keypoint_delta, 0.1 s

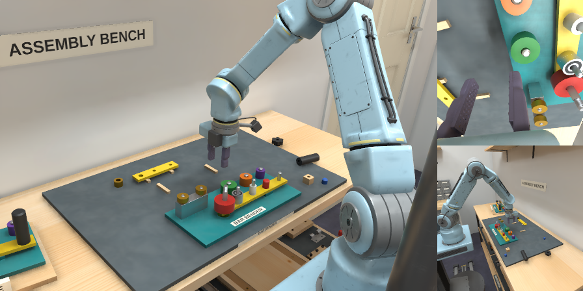R 39 517 948, 0 100 0, 67 0 -74, 40. Base. Camera 622, 2 44 90, 100 -5 0

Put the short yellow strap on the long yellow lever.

R457512526500500500500500500 B500500500
